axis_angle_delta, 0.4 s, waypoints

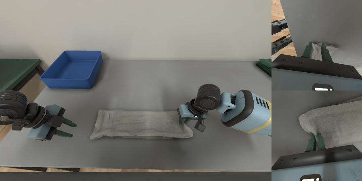R 419 -236 17, 1 10 -100, 1 100 10, 8. L 353 269 84, 6 -35 -94, 100 -5 8, 31. Base. Head 0 49. Camera 188 0 518, 66 0 -75, 0 -100 0

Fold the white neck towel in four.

right position: -0.1 0.1 0.5; rotation: -0.95 0.26 0.16 0.2; gripper: 0.4
left position: 0.0 0.0 0.0
base: 0.0 0.0 0.0
head: 0.0 -0.2
